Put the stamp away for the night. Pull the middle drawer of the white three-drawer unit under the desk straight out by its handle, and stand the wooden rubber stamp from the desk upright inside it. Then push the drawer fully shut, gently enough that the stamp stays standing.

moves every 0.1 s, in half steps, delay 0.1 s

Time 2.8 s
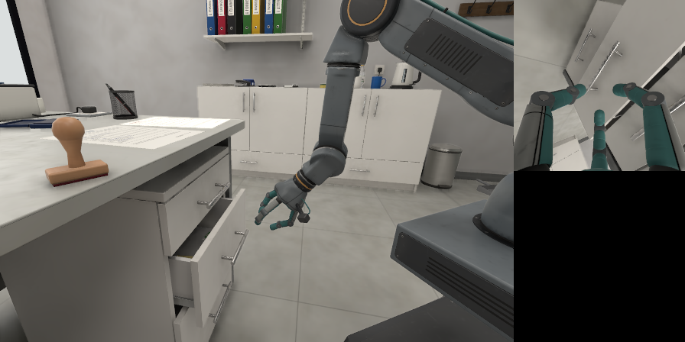C519 R510594411439578514423437515046t500469646i527516647m473516647e560466394

R485534505
hold
hold
hold
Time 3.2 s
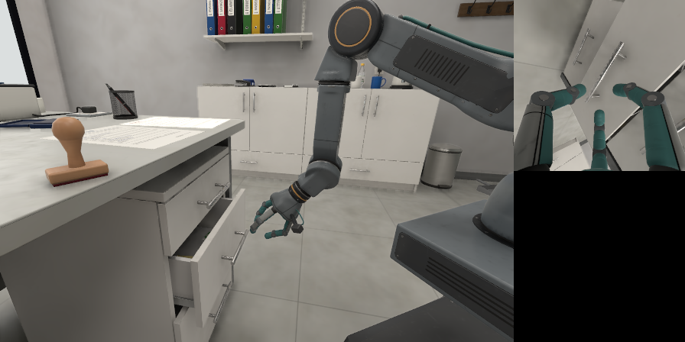C519 R508600411437577514425436517046t500469646i527516647m473516647e556474397

hold
hold
R503498499
R503496499
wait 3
R493506500i499499500m501499500
R481518500
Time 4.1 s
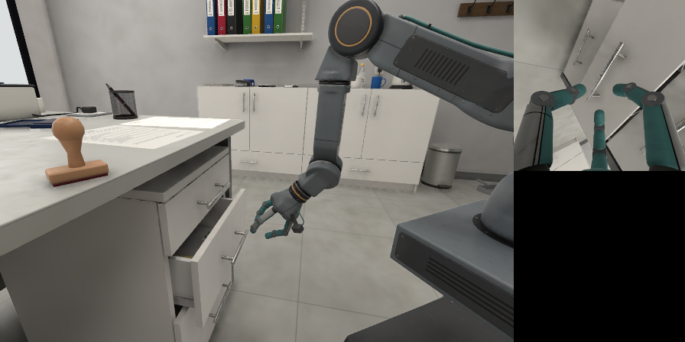C519 R508600411437577514425436517046t500469646i527516647m473516647e556474397

R466532502
R456542502
R450548503
R448550502
